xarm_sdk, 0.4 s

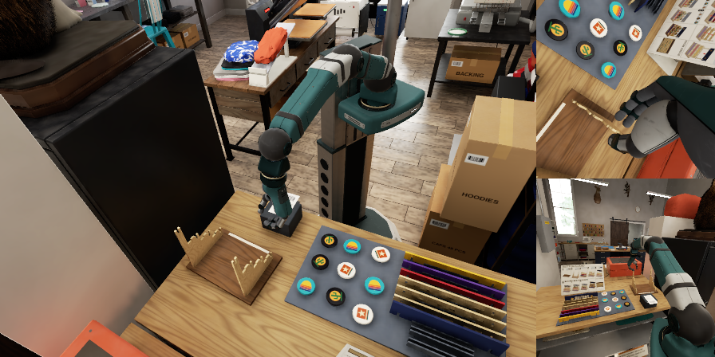R 293 -652 1168, -49 -39 -78, 81 12 -57, 20, tips 16 29 124, 24 64 125, 7 64 125. Base. Camera 832 -872 1845, -67 31 -68, 52 85 -13
arm.set_servo_cartesian([292.7, -651.6, 1167.6, -144.0, 15.0, 109.0])
arm.set_gripper_position(178)
arm.move_thumb(15.5, 29.0, 124.0)
arm.move_index(23.6, 64.1, 125.2)
arm.move_middle(6.7, 64.0, 124.6)
base.move(0.0, 0.0, 0.0)

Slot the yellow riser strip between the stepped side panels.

arm.set_servo_cartesian([343.1, -583.1, 1144.3, -153.0, 22.3, 93.4])
arm.set_gripper_position(92)
arm.move_thumb(15.4, 32.5, 124.6)
arm.move_index(23.6, 60.3, 125.2)
arm.move_middle(6.2, 60.8, 125.6)
